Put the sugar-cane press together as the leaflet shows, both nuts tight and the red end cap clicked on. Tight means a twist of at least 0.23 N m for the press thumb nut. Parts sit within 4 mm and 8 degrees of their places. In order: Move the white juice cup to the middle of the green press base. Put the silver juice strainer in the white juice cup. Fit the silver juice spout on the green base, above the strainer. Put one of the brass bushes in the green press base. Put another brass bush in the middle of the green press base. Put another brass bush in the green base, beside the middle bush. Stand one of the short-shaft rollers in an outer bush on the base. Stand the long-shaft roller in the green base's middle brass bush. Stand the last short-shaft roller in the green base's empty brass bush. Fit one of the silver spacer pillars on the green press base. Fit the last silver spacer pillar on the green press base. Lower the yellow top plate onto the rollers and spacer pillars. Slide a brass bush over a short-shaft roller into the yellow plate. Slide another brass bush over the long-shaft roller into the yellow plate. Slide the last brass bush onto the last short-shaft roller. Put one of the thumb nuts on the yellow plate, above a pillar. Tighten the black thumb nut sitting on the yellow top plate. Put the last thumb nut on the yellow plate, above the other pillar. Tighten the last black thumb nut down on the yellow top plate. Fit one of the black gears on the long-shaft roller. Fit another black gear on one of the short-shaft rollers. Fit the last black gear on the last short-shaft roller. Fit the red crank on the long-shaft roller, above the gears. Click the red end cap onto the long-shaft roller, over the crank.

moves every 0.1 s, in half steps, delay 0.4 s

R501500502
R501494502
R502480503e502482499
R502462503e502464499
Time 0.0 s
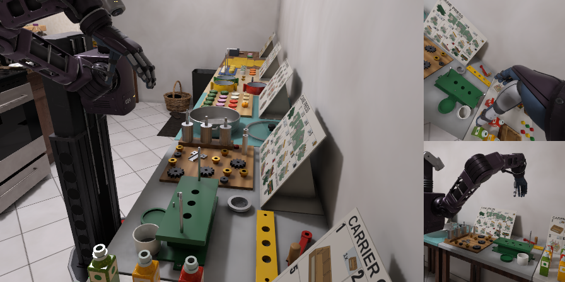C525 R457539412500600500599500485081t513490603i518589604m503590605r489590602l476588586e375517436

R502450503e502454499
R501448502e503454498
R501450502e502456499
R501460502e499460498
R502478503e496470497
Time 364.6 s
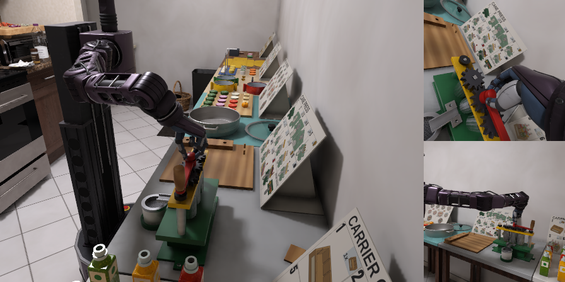C525 R489587418500600500593500537014t511525604i520550605m506552606r491536547l482535543e417550448

R500524500
Ri497485493
R502522499
hold
hold
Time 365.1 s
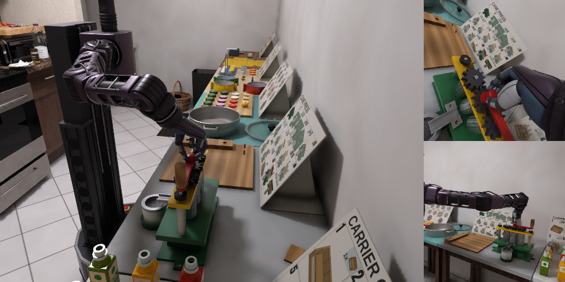C525 R489588419501600500593499537011t511526604i520549605m501550604r491536547l482535543e417551448

R501514502t505529487i495487495m504488495
R501506502t504526489i496488496m504489496
R501498502t504523491i496489496m504490496
R500494504t502519493i498490496m503491496
Rt502516494i497491496m502491496
Rt501517494
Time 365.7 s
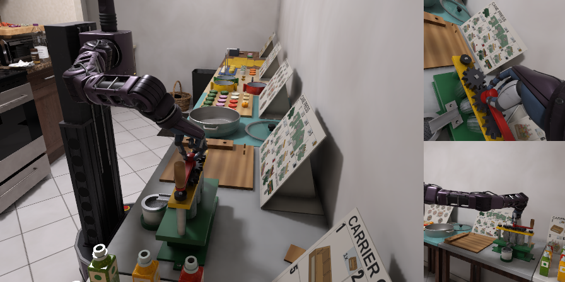C525 R489588418501600500593499537010t512527603i521550605m501549604r491536547l482535543e417551448

hold
hold
R498494505
hold
hold
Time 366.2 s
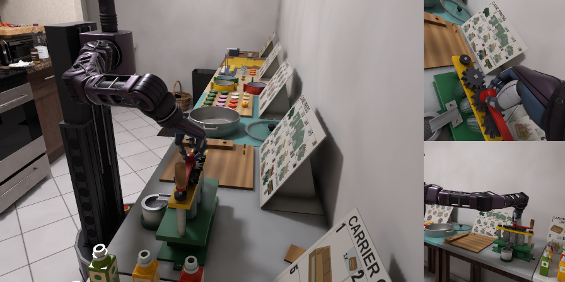C525 R489588418500600500593500536012t513526604i521551605m504550605r491536547l482535543e416550448

R498500505
R498506505i498491497
R498512505
R498514505t501513496i499494498m501493497
R499510503t500505499i500498500m500498500
R499504503t500499500i500502500m500501501
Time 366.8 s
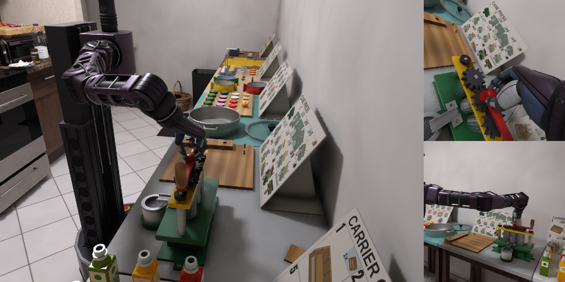C525 R489588418500600500593500536012t513526604i520551605m504550605r491536547l482535543e416550448

R499500503t500497500i500504500m500503501
R499500503t500495500i500506500m500505500
R498498505t500493500i500509500m501511500r500498502l500499503
R498498505t500495500i499507500m501512500r500497503
Ri499504500m502508500r500499504l501498505
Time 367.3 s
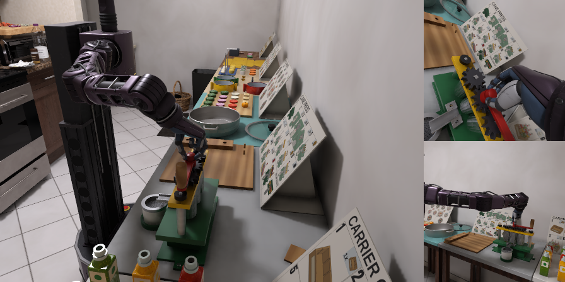C525 R489588418500600500593500536014t512524604i521551605m503551605r491536547l482535543e416551448

Rm501501500r500500503l500500503
Rm501498501r500500502
Rr500500502l500500501
Rl500500501
Rr500500502
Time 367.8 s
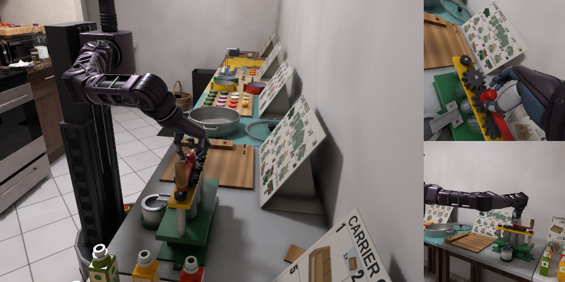C525 R489588419500600500593500537032t512518604i520561605m504563604r492534550l482534546e416551448

R499496503l500500501
R499478503r500500502
R497458502
R485448494
R477448488
R472450483
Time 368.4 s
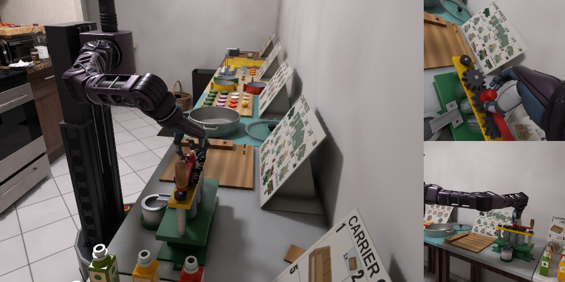C525 R489588419499600500593501537031t512517604i520561605m505561605r492534554l481534549e416550448

R468454479e491450500
R461466476e488444502
R457474473e489448504
R456476472e494452506
R463476479e498460505
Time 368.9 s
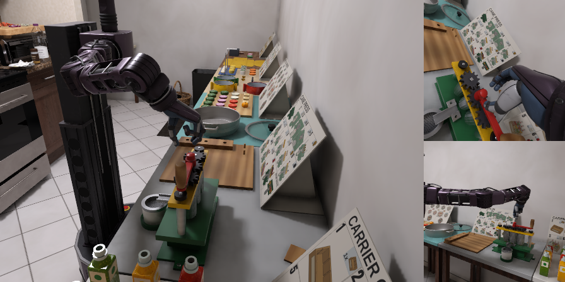C525 R485575415500600500593500537031t512517604i520561605m505561605r492534555l481534549e415542448

R478484489e504474507
R489494497
R497500502
hold
hold
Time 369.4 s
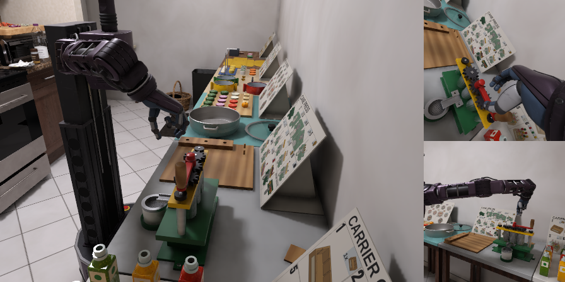C525 R476569409500600500593500537031t512517604i520561605m505561605r492534555l481534549e413532449

hold
hold
hold
R498500505
hold
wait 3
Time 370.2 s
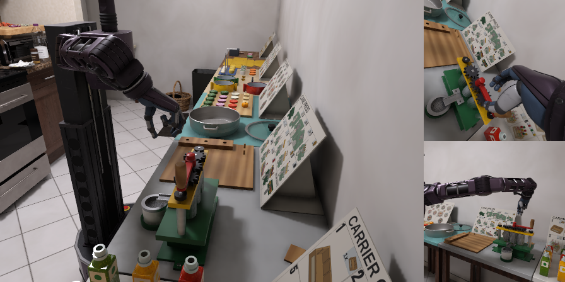C525 R475568408500600500593500537031t512517604i520561605m505561605r492534555l481534549e414531449

hold
hold
hold
hold
hold
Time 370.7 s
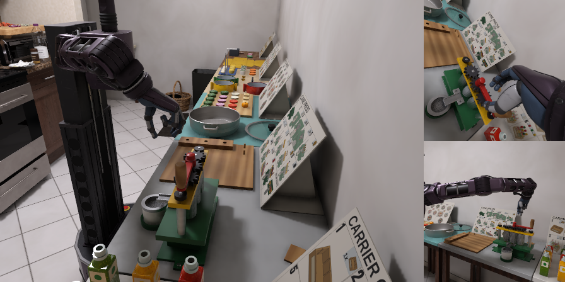C525 R475568408500600500593500537031t512517604i520561605m505561605r492534555l481534549e413531449

hold
hold
hold
hold
hold
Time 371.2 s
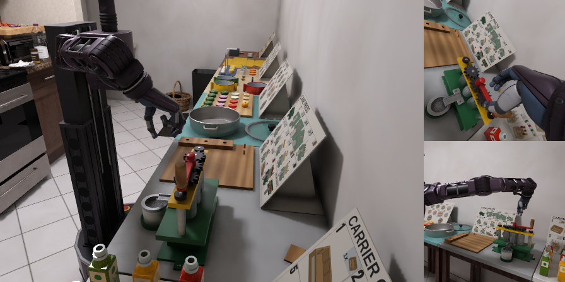C525 R475568408500600500593500537031t512517604i520561605m505561605r492534555l481534549e413531449

done
